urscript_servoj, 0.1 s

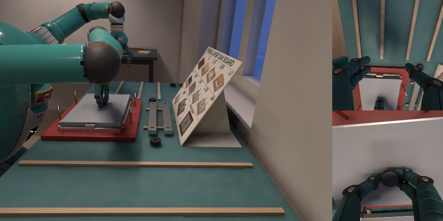R joints 115 42 -66 120 98 -96 20, 357 -4 887, -3 0 -100, 10 100 0, 14, tips 0 -15 144, 12 19 146, -12 13 145. L joints 152 95 -104 124 -64 90 52, 403 271 983, 1 0 -100, 100 -8 1, 72, tips 0 45 146, 12 -44 147, -12 -44 147. Torso joints 366. Base. Camera 492 -827 1178, 12 92 -36, 99 -12 4
servoj([2.0083, 0.7303, -1.1456, 2.1014, 1.7142, -1.6707, 0.3505]) # right
rq_move(226) # right
set_thumb([0.000, -0.015, 0.144]) # right
set_index([0.012, 0.019, 0.146]) # right
set_middle([-0.012, 0.013, 0.145]) # right
servoj([2.6489, 1.6575, -1.8075, 2.1586, -1.1200, 1.5715, 0.9002]) # left
rq_move(110) # left
set_thumb([0.000, 0.045, 0.146]) # left
set_index([0.012, -0.044, 0.147]) # left
set_middle([-0.012, -0.044, 0.147]) # left
set_torso([0.366])
set_base([0.000, 0.000, 0.0000])

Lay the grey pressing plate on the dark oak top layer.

servoj([2.0031, 0.7342, -1.1459, 2.1068, 1.7101, -1.6683, 0.3500]) # right
rq_move(255) # right
set_thumb([0.000, -0.010, 0.142]) # right
set_index([0.012, 0.012, 0.143]) # right
set_middle([-0.012, 0.011, 0.144]) # right
servoj([2.6489, 1.6567, -1.8075, 2.1589, -1.1199, 1.5713, 0.9010]) # left
rq_move(109) # left
set_base([0.000, 0.000, -0.0003])
